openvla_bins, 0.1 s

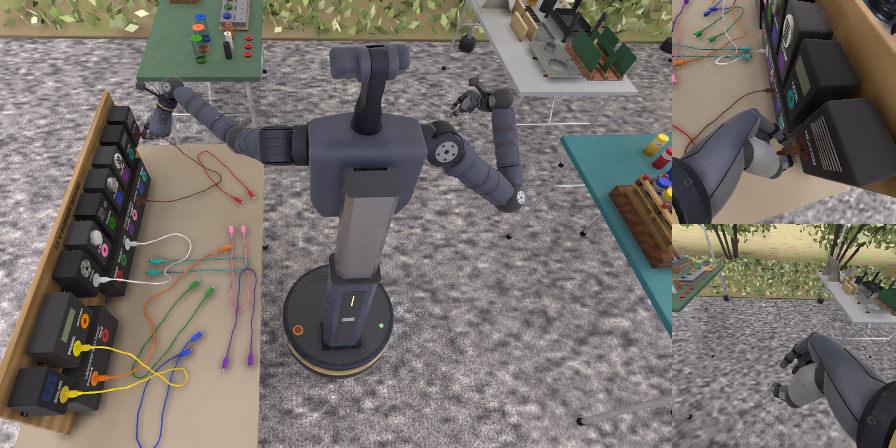R 429 -414 1457, -56 34 76, 27 -79 55, 13, tips 15 27 124, 16 67 126, 6 43 74, -10 40 66, -22 39 60. L -709 -335 1480, -73 20 65, -10 -98 20, 2, tips 17 -35 124, 18 -58 126, 6 -45 63, -10 -43 56, -22 -42 51. Base. Camera 2057, 6 -56 -82

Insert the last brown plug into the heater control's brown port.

128 128 128 128 128 128 34 128 128 128 128 128 128 128 128 128 128 128 128 128 128 128 126 128 128 128 127 126 0 128 128 128 128 128 128 128 128 128 128 128 128 128 128 128 128 128 128
